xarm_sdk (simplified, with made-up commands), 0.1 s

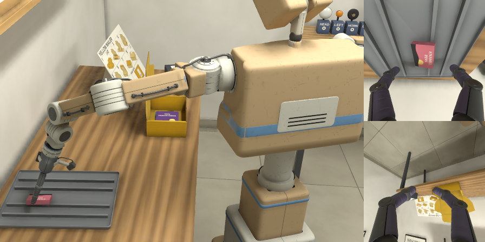R 378 -208 205, 50 40 -77, -63 78 0, 36, tips 0 -26 146, 0 26 147. L 133 799 69, 8 37 -93, -98 21 1, 109, tips 0 64 146, 0 -62 147. Base. Camera -1209 725 1048, 83 -26 -49, -28 -96 3
right.set_servo_cartesian([378.2, -208.0, 205.0, -180.0, 39.9, -141.2])
right.set_gripper_position(240)
right.move_thumb(0.0, -26.1, 146.3)
right.move_index(0.0, 26.1, 146.8)
left.set_servo_cartesian([133.2, 799.1, 69.3, 179.7, 22.0, -102.5])
left.set_gripper_position(736)
left.move_thumb(0.0, 63.5, 146.1)
left.move_index(0.0, -62.2, 146.9)
base.move(0.0, 0.0, 0.0)

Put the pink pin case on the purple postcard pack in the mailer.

right.set_servo_cartesian([378.2, -207.9, 205.0, -180.0, 40.0, -141.2])
right.set_gripper_position(243)
right.move_thumb(0.0, -26.3, 146.3)
right.move_index(0.0, 26.4, 146.9)
left.set_servo_cartesian([134.1, 799.2, 63.4, 177.7, 21.9, -103.2])
left.set_gripper_position(616)
left.move_thumb(0.0, 49.5, 146.1)
left.move_index(0.0, -51.2, 146.9)
base.move(-0.1, 0.2, 0.0)
